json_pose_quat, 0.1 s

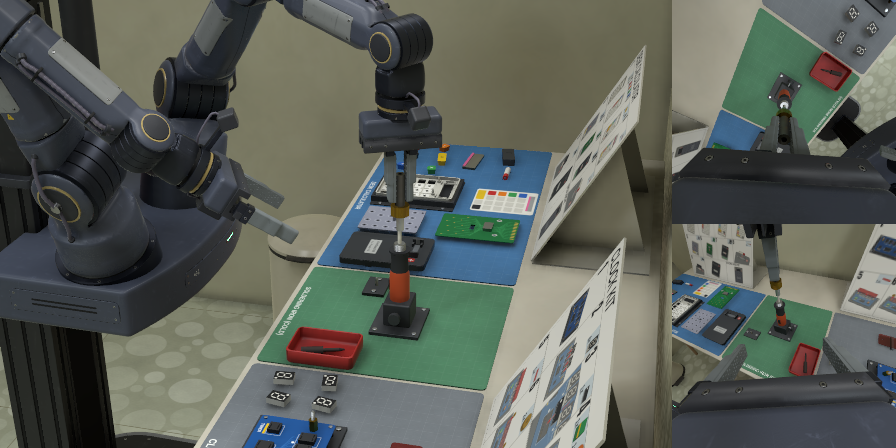R 365 -182 1007, 71 39 -59, 48 -87 0, 110. L 514 -87 1019, 0 0 -100, -90 -44 0, 14. Base. Camera 881 -1523 1675, -28 86 -43, 95 30 -2
{"right": {"position": [0.365, -0.182, 1.007], "rotation": [0.114, -0.863, -0.223, -0.439], "gripper": 0.110}, "left": {"position": [0.514, -0.087, 1.019], "rotation": [0.000, 0.850, -0.527, -0.001], "gripper": 0.014}, "base": [0.000, 0.000, 0.000]}

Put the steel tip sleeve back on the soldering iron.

{"left": {"position": [0.516, -0.089, 1.016], "rotation": [-0.002, 0.850, -0.526, 0.001], "gripper": 0.000}}
